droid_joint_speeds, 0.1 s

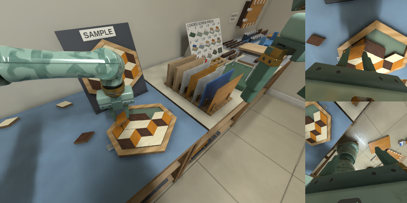R joints 151 59 -94 121 -103 136 -164, 379 -256 280, 0 0 -100, 0 -100 0, 110. L joints 121 26 -106 99 131 -96 113, 527 97 68, -1 2 -100, 24 -97 -2, 37. Torso joints 183. Base. Camera 223 -6 419, 73 -5 -68, -7 -100 0

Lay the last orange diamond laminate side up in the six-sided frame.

[0.00, 0.00, 0.00, 0.00, 0.00, 0.00, 0.00, 0.00, -0.03, -0.82, -0.08, -0.96, 0.27, -0.03, 0.42, 1.00, 0.000, 0.000, 0.000, 0.00]
